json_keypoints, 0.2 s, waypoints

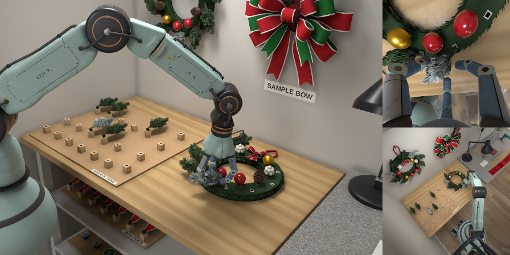R 408 -411 72, -2 8 -100, -74 -67 -3, 50, tips 0 -43 147, 23 15 144, -24 17 145. Base. Camera -408 -904 690, 73 52 -43, 59 -81 3
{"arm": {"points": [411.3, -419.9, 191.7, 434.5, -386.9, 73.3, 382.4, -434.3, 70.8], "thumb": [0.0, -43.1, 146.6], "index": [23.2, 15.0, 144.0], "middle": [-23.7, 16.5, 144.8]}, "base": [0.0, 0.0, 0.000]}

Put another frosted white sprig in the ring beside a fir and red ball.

{"arm": {"points": [411.9, -420.9, 187.2, 428.6, -392.0, 68.7, 388.0, -428.8, 66.7], "thumb": [0.0, -16.2, 138.6], "index": [24.5, 0.7, 142.0], "middle": [-21.4, -2.1, 140.3]}, "base": [-0.1, 0.1, 0.000]}
